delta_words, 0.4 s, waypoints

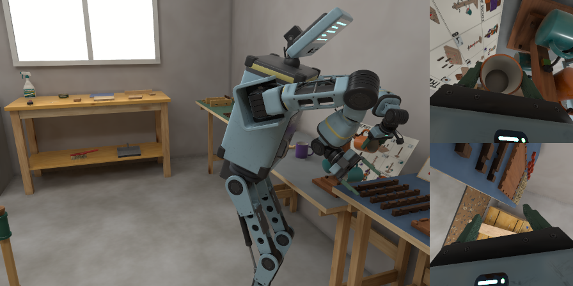R 538 475 1058, 57 47 -67, 61 -79 -3, 90. L 763 482 1511, -18 82 54, -95 -1 -30, 78. Base. Camera 706, 0 29 96, 100 0 0

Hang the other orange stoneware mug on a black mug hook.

R right 0 L left 26 up 3 near 9 tipaway 2 close 10 B500500500
